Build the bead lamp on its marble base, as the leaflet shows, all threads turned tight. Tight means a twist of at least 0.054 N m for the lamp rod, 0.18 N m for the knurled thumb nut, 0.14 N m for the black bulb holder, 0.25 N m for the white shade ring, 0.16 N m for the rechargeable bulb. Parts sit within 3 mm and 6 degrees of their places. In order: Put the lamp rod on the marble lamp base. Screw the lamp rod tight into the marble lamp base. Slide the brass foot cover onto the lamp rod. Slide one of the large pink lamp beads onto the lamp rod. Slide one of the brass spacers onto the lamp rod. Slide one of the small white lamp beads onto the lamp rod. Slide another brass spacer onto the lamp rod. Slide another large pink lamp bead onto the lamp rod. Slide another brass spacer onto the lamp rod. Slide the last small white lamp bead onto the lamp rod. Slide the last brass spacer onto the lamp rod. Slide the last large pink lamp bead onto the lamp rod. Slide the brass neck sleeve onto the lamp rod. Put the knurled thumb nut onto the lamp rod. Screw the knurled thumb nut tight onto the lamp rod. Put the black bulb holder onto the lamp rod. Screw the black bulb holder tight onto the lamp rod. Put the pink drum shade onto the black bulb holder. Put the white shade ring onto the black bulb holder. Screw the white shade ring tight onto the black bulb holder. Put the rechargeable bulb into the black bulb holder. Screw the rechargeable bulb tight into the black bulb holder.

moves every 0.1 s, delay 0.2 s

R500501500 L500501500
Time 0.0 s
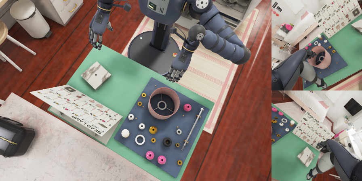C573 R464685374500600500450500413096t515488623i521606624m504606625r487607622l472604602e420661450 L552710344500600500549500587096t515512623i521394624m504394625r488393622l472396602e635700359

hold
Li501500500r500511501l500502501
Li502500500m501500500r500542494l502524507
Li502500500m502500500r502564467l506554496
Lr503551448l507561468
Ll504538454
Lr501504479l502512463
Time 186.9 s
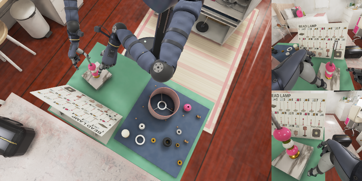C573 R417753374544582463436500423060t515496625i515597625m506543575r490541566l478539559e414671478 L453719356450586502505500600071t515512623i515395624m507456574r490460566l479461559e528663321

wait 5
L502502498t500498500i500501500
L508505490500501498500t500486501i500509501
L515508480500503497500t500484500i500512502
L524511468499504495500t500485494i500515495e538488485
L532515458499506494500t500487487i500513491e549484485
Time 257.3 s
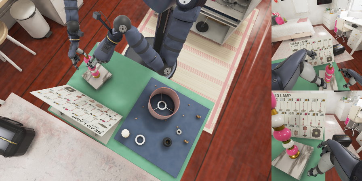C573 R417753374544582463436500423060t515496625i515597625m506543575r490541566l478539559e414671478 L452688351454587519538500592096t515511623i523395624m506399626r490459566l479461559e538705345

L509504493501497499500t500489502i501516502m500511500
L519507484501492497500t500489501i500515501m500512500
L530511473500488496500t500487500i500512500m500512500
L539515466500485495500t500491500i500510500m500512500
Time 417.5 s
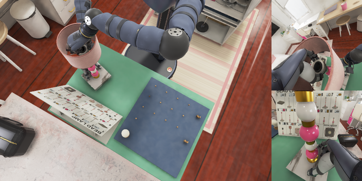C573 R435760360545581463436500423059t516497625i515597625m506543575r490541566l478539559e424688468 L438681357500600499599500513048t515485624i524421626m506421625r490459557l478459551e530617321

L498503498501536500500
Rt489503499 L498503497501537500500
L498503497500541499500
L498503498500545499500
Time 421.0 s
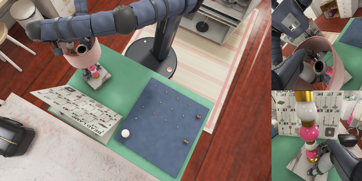C573 R435760360545581463436501423059t516497625i515598624m506543575r490541566l478539559e424687468 L437681357500600499425499434057t515489624i524417626m506417625r490457556l478459551e492626348

L499501499501444500500r501503504e549501458
L498501499501444501500r500502504l500500502
L499502499500444501500e549487472
L500502499500446501500i499500500r500500502e544476482
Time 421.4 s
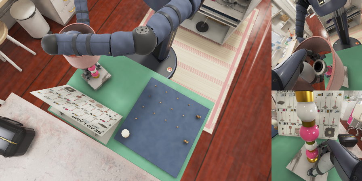C573 R435760360545581463436500423059t516497625i515597625m506543575r490541566l478539559e424688468 L437681357501600499496499400057t515489624i524417626m506417625r490459561l478460555e509628330

L499501499501448501500r500499502l500500502e536465493
L498502499501451501500
L498502499501456501500
L499503500500459500500l501500501e501440530
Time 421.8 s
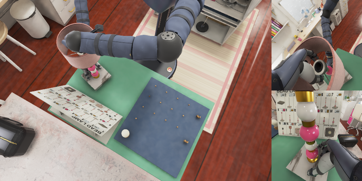C573 R435760360545581463436500423059t516497625i515597625m506543575r490541566l478539559e424687468 L437681357501600499569499428057t515490624i524417626m506417625r490460564l478460557e527619322

L499502500500465500500
Ri499499501 L498501499500472500500
L499502498500476500500l500501501e488463540
L499503497500478500500e492478528
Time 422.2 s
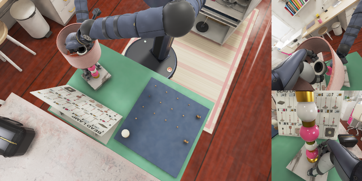C573 R435760360545581463436500423059t516497625i515597625m506543575r490541566l478539559e424687468 L437681357500600500598500479057t515490624i523417626m506417625r490460566l479460559e528596333

L499503498500478500500e494488518
Ri499499499 L499502498500474500500e492491516
L498502499500468500500e491496510
L497502500500464500500e490505502
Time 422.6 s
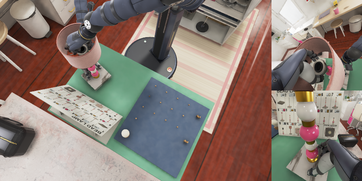C573 R435760360545581463436500423058t516497625i515597626m506543575r490541566l478539559e424687468 L438681357500600500599500512057t515490624i523417626m506417625r490460566l478461560e524585346

L498503499500458500500e485514496
Rt488504499i499498500 L498503498500451500500e477523494
L498503499500446500500e470531494
L498503499501445500500e467539494
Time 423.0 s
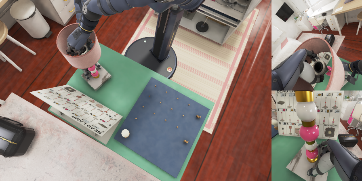C573 R435760360545581463436500423059t516497625i515598625m506543575r490541566l478539559e424687468 L437680357500600500579500561057t515490624i523417626m506417625r490460566l478461560e519587347

L499503499501444499500e466540500
L499504499501444499500
Rt489505500 L499504500501445499500
Ri499498501 L499503500501445499500
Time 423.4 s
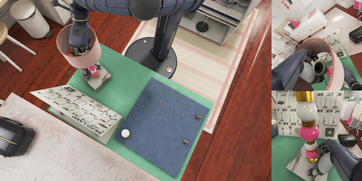C573 R435760360545581463436500423059t516497624i515597625m506543575r490541566l478539559e424688468 L437680357499600500511500599057t515490624i523417626m506417625r490460566l478461560e505602345

L499503500501445499500
Rt489505500 L498505499500445499500e480536508
L498505498500459499500e486531503
L499505497500481500500
